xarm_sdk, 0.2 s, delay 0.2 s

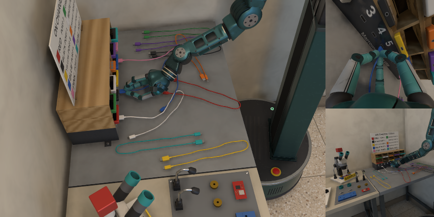R 562 211 42, 94 16 -31, 29 -84 46, 2, tips 0 -10 153, 7 4 153, -8 5 153. Base. Camera 245 1081 1058, 13 -61 -78, -99 -14 -6
arm.set_servo_cartesian([561.7, 211.4, 42.3, 123.6, -56.4, 70.7])
arm.set_gripper_position(11)
arm.move_thumb(0.0, -9.5, 152.9)
arm.move_index(7.5, 4.3, 153.0)
arm.move_middle(-8.4, 4.8, 152.5)
base.move(0.0, 0.0, 0.0)

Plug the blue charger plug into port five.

arm.set_servo_cartesian([564.4, 211.1, 43.0, 123.6, -56.4, 70.8])
arm.set_gripper_position(3)
arm.move_thumb(0.0, -3.4, 149.9)
arm.move_index(7.4, 4.5, 152.7)
arm.move_middle(0.9, -0.7, 147.0)
